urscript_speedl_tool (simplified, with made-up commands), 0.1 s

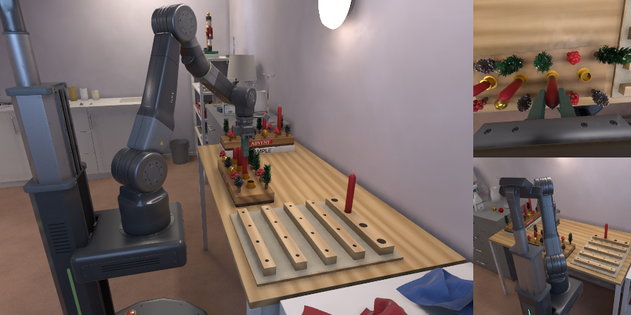R 29 391 1121, 0 100 0, 23 0 -97, 22. Base. Camera 550, 0 35 94, 100 1 0

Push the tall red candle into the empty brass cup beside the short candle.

speedl(in_tool([-0.001, -0.003, -0.004, -0.02, 0.00, 0.00]), a=5)
rq_move(175)
set_base([0.000, 0.000, 0.00])
